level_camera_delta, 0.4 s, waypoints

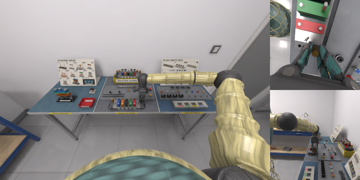R 62 622 562, 0 100 1, 8 -1 100, 25. Head -10 42. Camera 671, 0 67 74, 100 0 0

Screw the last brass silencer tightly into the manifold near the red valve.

R500500500500521500485
